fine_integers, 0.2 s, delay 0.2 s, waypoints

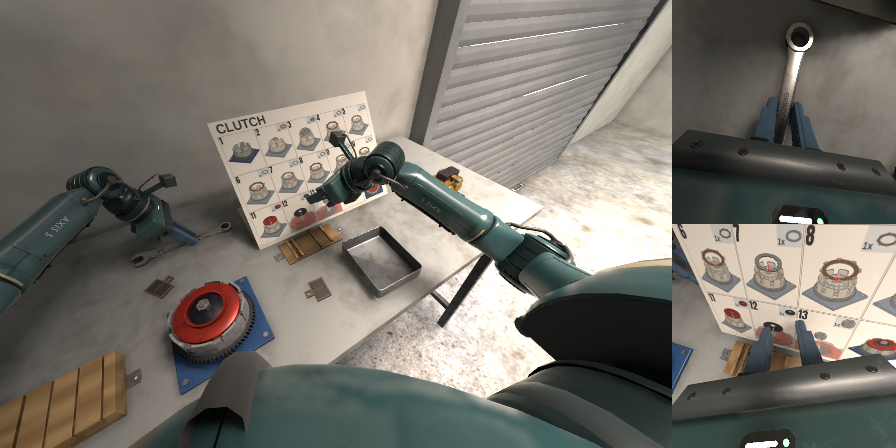R 571 -139 105, 59 48 -65, 64 -77 1, 30. L 622 184 15, 9 -41 -91, -97 -22 0, 19. Base. Head -19 44. Camera 106 -27 464, 68 -24 -69, -33 -94 0
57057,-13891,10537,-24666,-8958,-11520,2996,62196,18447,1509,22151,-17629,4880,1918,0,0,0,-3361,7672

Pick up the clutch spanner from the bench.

57119,-13872,10593,-24671,-8957,-11507,2996,62075,18390,3161,22178,-17626,4832,0,-7,-29,-1,-3349,7657
